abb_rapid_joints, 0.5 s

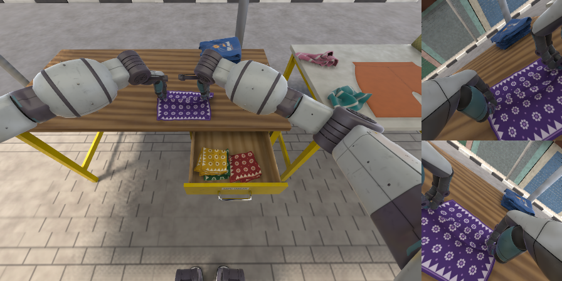R joints 85 23 -69 90 31 -79 60, 820 31 866, -1 0 -100, 100 4 -1, 0, tips 22 56 150, 29 68 153, 6 69 153. L joints 89 49 -75 97 43 -62 53, 821 236 866, 1 1 -100, -100 2 -1, 0, tips 21 -57 150, 31 -68 154, 7 -64 151. Torso joints 462. Base. Head 0 56. Camera 197 0 1408, 56 0 -83, 0 -100 0
T_ROB_R: MoveAbsJ [84.9,22.6,-69.1,90.5,31.2,-78.5,59.9], vmax, fine, tool0;
T_ROB_R: g_MoveTo 0.0;
T_ROB_R: Set_thumb [22.3,56.0,149.7];
T_ROB_R: Set_index [29.5,68.1,153.4];
T_ROB_R: Set_middle [5.9,68.5,152.8];
T_ROB_L: MoveAbsJ [89.0,49.2,-75.4,96.9,43.5,-61.9,53.1], vmax, fine, tool0;
T_ROB_L: g_MoveTo 0.0;
T_ROB_L: Set_thumb [21.1,-57.5,149.5];
T_ROB_L: Set_index [30.6,-67.7,153.9];
T_ROB_L: Set_middle [6.5,-63.6,151.1];
Set_torso [461.6];
Set_base [0.0,0.0,0.0];
Set_head [0.0,55.9];

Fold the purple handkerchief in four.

T_ROB_R: MoveAbsJ [87.0,22.8,-68.8,91.7,33.0,-80.6,59.8], vmax, fine, tool0;
T_ROB_R: Set_thumb [24.8,70.8,142.9];
T_ROB_R: Set_index [28.9,54.8,147.8];
T_ROB_R: Set_middle [5.8,63.7,150.7];
T_ROB_L: MoveAbsJ [91.4,49.9,-75.5,98.2,45.5,-63.7,52.8], vmax, fine, tool0;
T_ROB_L: Set_thumb [24.5,-72.8,142.7];
T_ROB_L: Set_index [29.2,-52.4,147.6];
T_ROB_L: Set_middle [6.0,-61.9,150.7];
Set_torso [460.5];
Set_base [-0.1,0.0,0.0];
